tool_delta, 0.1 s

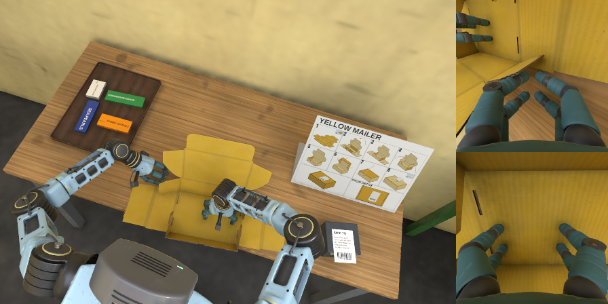R 102 1269 422, 0 100 0, -99 0 16, 84, tips 19 -50 131, 19 50 131, -19 50 131, -19 -50 130. L -116 1242 549, 63 77 -9, -76 64 12, 7, tips 18 12 131, 19 -11 131, -19 -11 131, -19 12 131. Base. Camera 2085, 9 88 47, 99 -10 0

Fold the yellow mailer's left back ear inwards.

R501499504501500500501t501500500i500499501m500501500r500500500 L545455509484501501501t500500500i500499500r500500500 B500500500
